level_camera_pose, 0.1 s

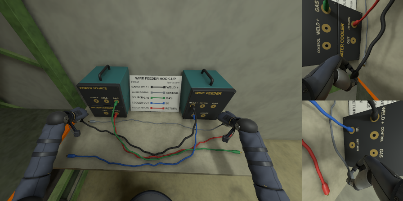R 484 551 393, 60 76 25, -45 6 89, 6, tips 17 31 125, 16 60 125, 7 45 63, -10 43 56, -22 42 51. L -467 539 412, -57 79 25, -51 -10 -85, 9, tips 15 -29 124, 15 -61 125, 6 -45 62, -10 -42 56, -22 -41 51. Base. Head 0 42. Camera 636, 0 67 74, 100 0 0
R621638348560576525455506589006t500500500i500500500m500500500r500500500l500500500 L383635353443579525449490415009t500500500i500500500m500500500r500500500l500500500 B500500500 E500500

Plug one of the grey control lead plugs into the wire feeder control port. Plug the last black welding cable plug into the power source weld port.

R616634348553577534442505581000t502519494i503482493m500499501 L389631353451581532436491424000t504470488i506528487
